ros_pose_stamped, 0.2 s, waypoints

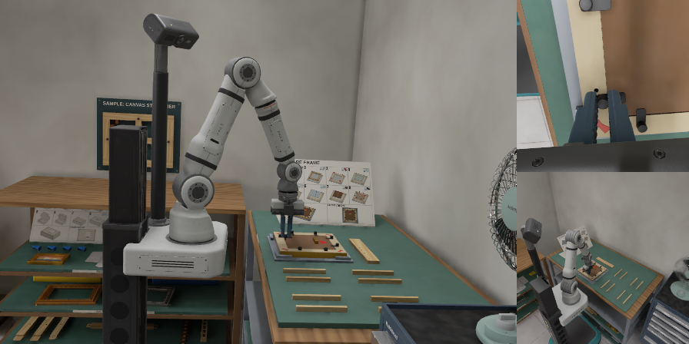R 376 123 85, 1 -1 -100, 100 5 1, 10. Base. Camera 217 -1526 567, 3 99 -16, 100 -2 5
pose: {position: {x: 0.3758, y: 0.1228, z: 0.0849}, orientation: {x: 0.689, y: 0.725, z: 0.000, w: 0.005}}
gripper: {position: 0.0102}
base: {forward: 0.0000, left: 0.0000, turn_left: 0.000}

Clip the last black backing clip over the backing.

pose: {position: {x: 0.3666, y: 0.1220, z: 0.0846}, orientation: {x: 0.689, y: 0.725, z: -0.002, w: 0.003}}
gripper: {position: 0.0002}
